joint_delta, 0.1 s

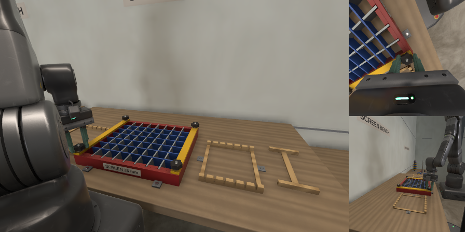R joints -50 28 124 0 27 166, 290 174 61, 0 0 -100, -90 44 0, 32. Torso joints 495. Base. Camera -61 -279 345, 88 30 -36, 31 -95 -2

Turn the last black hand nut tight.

R499501500499500533468 B500500500
